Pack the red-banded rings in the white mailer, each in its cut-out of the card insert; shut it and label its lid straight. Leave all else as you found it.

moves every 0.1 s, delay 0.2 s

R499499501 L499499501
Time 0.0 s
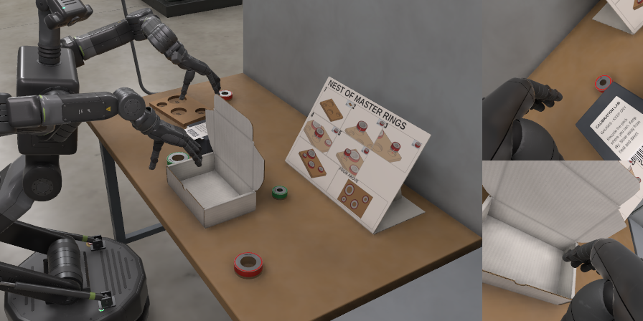C533 R456704566500600500595500530096t515488623i521606624m504606625r487607622l472604602e363646524 L467702667500600500405499470096t515512623i521394624m504394625r487393622l472396602e414667733

hold
Li501500500r500511501l500502501
Li502500500m501500500r500542494l502524507
Lm502500500r502564467l506554496
Li502500500r503553447l507562469
Lr502525452l504540454
Ll502514464
Lr500500493
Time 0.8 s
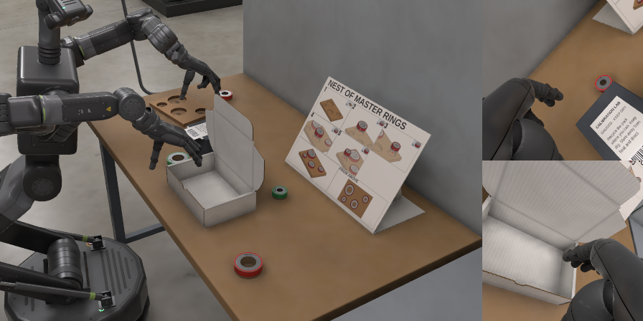C533 R456704566500600500595500530096t515488623i521606624m504606625r487607622l472604602e363646524 L467702667500600500405499470096t515512623i523394624m506394625r489456593l477448599e414667733

Li500502501r500500498l501499493
L496505512500502500500t500494501i500509501m500506500
L491515531500505500500t500489501i500514501m500512500
L487523547500507500500t500489501i500512500m500512500
L486525551500508500500t500488500i500510499m500512500
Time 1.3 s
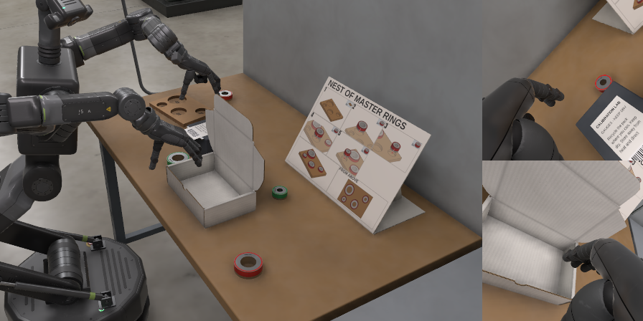C533 R456704566500600500595500530096t515488623i521606624m504606625r487607622l472604602e363646524 L466703668500600500404500471096t515511623i524397625m506395625r490460567l479461560e413667734

L487525550500508500500t500487500i500511500m500512500e468519547
L487525548500509500500t500487500i500511500m500512500e464517544
L487524548500508500500t500494500i500506500m500511500
L486524549500508500500t500495500i500504500m500505500
L488521544500507500500t500497500m500504500
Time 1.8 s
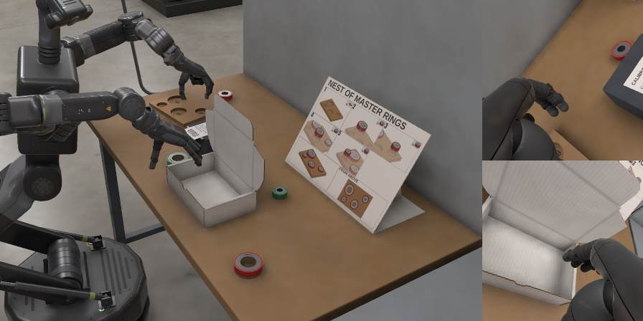C533 R456704566500600500595500530096t515488623i521606624m504606625r487607622l472604602e363646524 L460716692500600500401500484061t515492624i524417625m506415625r490460567l479461560e399677758

L490518537500506500500t500496500
L493512525500504500500t500496500i500502500m500503500r500500499
L496507515500503500500t501488499i499507500m500507499r500500497l500500498
L498503507t500499500i500501500m501500500r500500499l500501500
Li500498500r500500501l500500501
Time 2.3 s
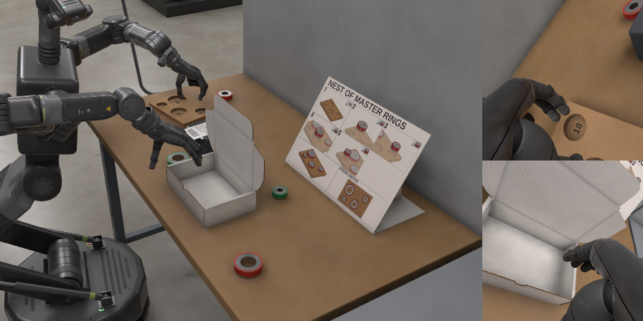C533 R456704566500600500595500530096t515488623i521606624m504606625r487607622l472604602e363646524 L455726712500600500400500496049t515485624i524422625m506422625r490460566l479461560e381686773

hold
Lm500498500r500500501
hold
Lt500501500
hold
L499498501
hold
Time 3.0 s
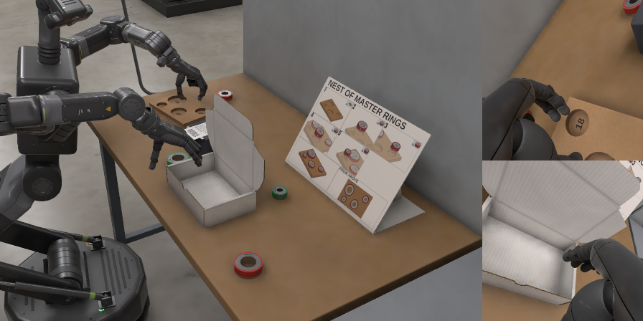C533 R456704566500600500595500530096t515488623i521606624m504606625r487607622l472604602e363646524 L455727714500600500400500497048t515484624i524421625m507422625r490460566l478461560e379686774

hold
hold
L498511502
L498522503
L497526503e496509502
L498521502
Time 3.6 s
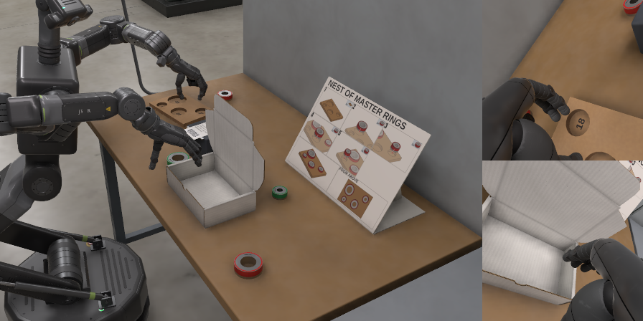C533 R456704566500600500595500530096t515488623i521606624m504606625r487607622l472604602e363646524 L455728714500600500400500497048t515485624i524421625m507421625r490460566l478461560e379687774

L499516501
L499513501
L499510501
L499510500
hold
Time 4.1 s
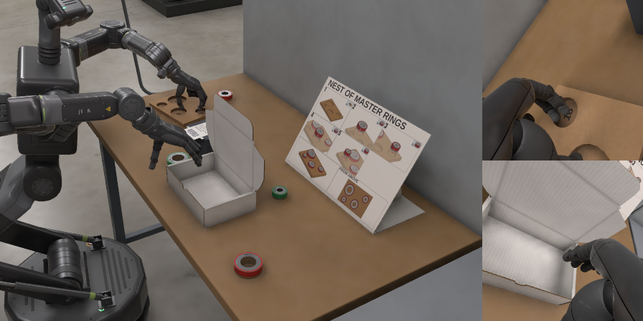C533 R456704566500600500595500530096t515488623i521606624m504606625r487607622l472604602e363647524 L454739715500600500400500497048t515485624i524421625m507421625r490460566l478461560e377691775

hold
hold
L499499501t500497500i500503500m500503500
Lt500495500i500505500m500505500
Li500505500
Lt500496500i500505500m500505500
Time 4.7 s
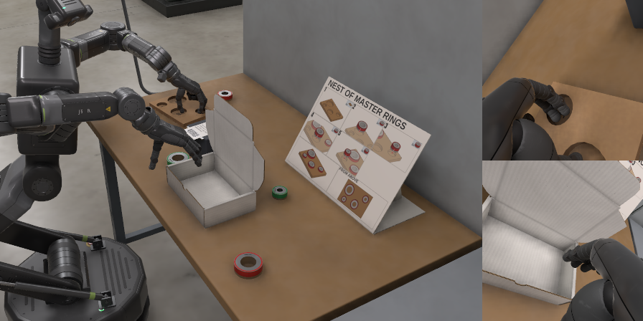C533 R456704566500600500595500530096t515488623i521606624m504606625r487607622l472604602e363647524 L454742715500600500400500497046t515484624i524423625m507423625r490460566l478461560e377692775

Lt500496500i500505500m500505500
Lt500496500i500505500m500505500
Lt500496500i500505500m500505500
Lt500496500i500505500m500505500
Lt500501500i500505500m499500500
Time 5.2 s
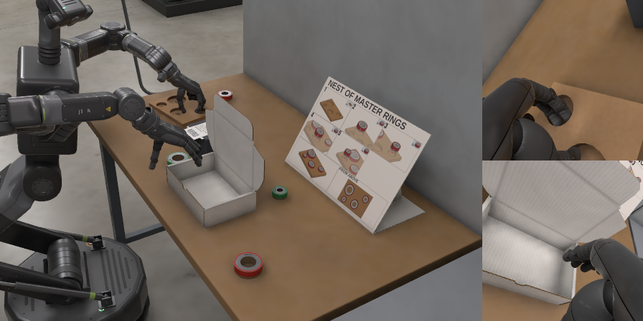C533 R456704566500600500595500530096t515488623i521606624m504606625r487607622l472604602e363647524 L454742715500600500400500497032t515477624i524431625m507430625r490460566l478461560e377692775

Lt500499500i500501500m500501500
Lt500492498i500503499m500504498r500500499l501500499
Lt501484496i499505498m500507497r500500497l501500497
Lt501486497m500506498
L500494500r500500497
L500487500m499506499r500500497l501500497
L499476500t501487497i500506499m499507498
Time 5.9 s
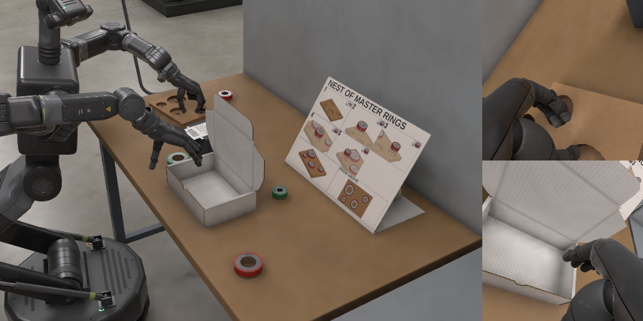C533 R456704566500600500595500530096t515488623i521606624m504606625r487607622l472604602e363647524 L454742715500600500400500497028t515476624i523434625m507432625r490460564l479461558e377692775

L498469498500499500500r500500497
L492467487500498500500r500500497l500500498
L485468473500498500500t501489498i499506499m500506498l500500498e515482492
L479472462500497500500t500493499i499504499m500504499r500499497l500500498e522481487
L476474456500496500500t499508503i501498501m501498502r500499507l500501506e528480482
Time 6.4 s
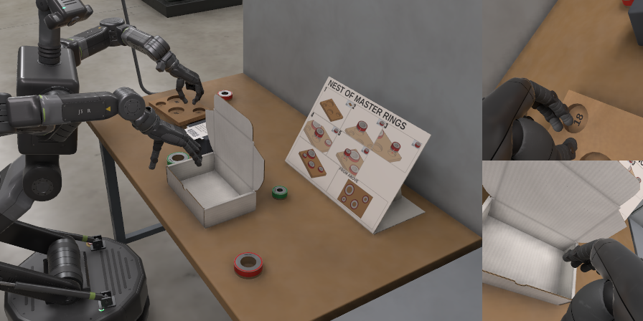C533 R456704566500600500595500530096t515488623i521606624m504606625r487607622l472604602e363647524 L453730713500600500400500496012t516465622i523439624m506438623r490460560l479460555e379688774

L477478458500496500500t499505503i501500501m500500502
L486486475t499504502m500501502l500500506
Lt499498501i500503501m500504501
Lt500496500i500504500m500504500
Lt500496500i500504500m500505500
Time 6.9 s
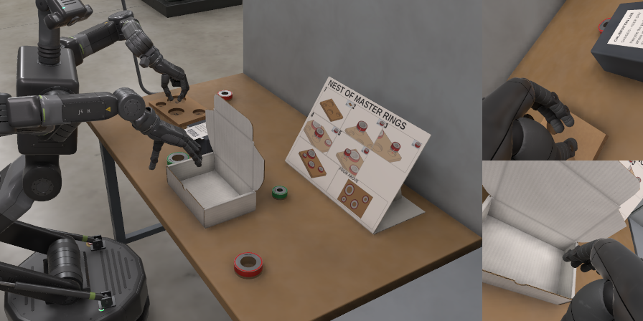C533 R456704566500600500595500530096t515488623i521606624m504606625r487607622l472604602e363646524 L443719694501600500400501490012t515467624i524440625m506440625r490460566l479461559e390679766

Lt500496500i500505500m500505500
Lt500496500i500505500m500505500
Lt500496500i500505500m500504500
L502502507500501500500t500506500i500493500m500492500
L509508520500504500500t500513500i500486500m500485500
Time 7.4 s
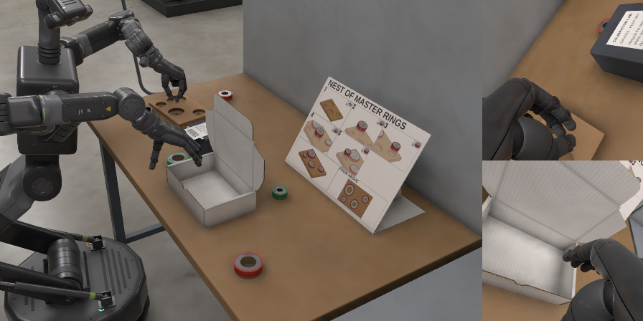C533 R456704566500600500595500530096t515488623i521606624m504606625r487607622l472604602e363646524 L443718694500600500400500490000t515461624i524446626m506447625r490459566l479461560e390679766

L514513532500506500500t500518500i501481500m500481500
L516515536500507500500t500519500i500484500m500481500
L515514533499506500500t500514500i500486500m500487500
L512511526499505500500m500492500
L508507519500504500500
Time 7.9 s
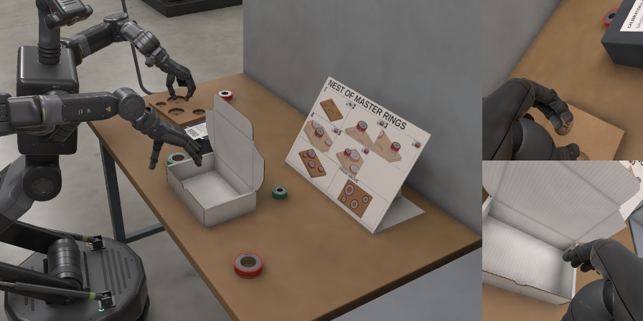C533 R456704566500600500595500530096t515488623i521606624m504606625r487607622l472604602e363646524 L448723705500600501400500497032t515477624i524430626m506429625r490459566l479461560e383684772

L505504512
L503502506
hold
hold
L499499501
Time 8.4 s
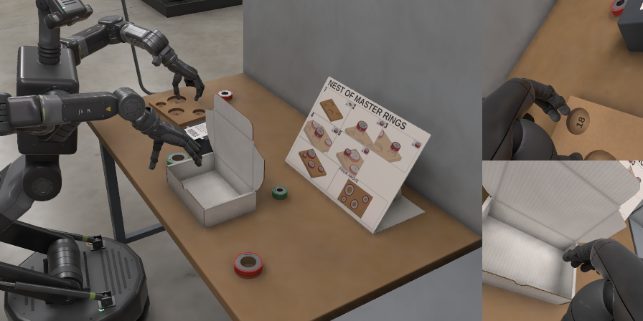C533 R456704566500600500595500530096t515488623i521606624m504606625r487607622l472604602e363646524 L452727713500600500400500503048t515485624i524422626m506422625r490459566l479461560e377687775

hold
L499500501
L499510500
L499521501
L499526501e498509501
L499522501
L499517500
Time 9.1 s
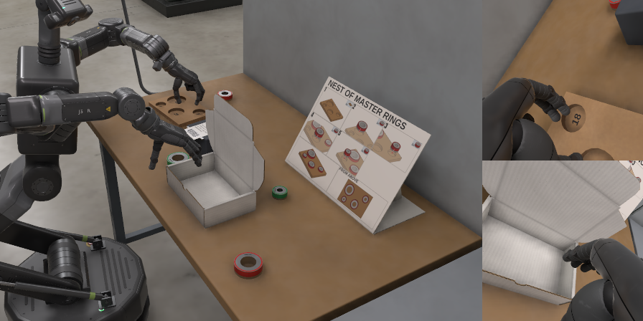C533 R456704566500600500595500530096t515488623i521606624m504606625r487607622l472604602e363646524 L452733714500600500400500503048t515485624i524422626m506421625r490459566l479461560e377689775

L499513500
L499511500
L499509501
L500506501
hold
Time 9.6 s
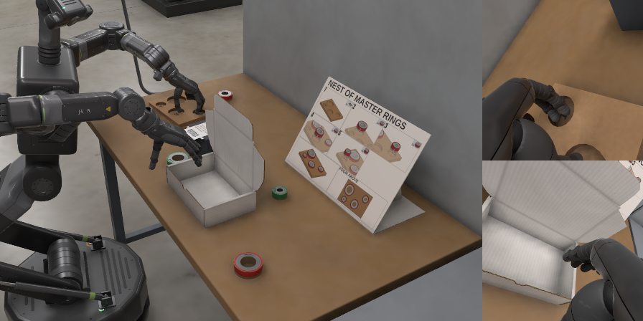C533 R456704566500600500595500530096t515488623i521606624m504606625r487607622l472604602e363646524 L452741713500600500400500503048t515485624i524422626m506421625r490459566l479461560e376692775

hold
L499499500
hold
Lt500494500i500505500m500505500
hold
Lt500494500i500505500m500505500
Lt500496500i500506500m500505500
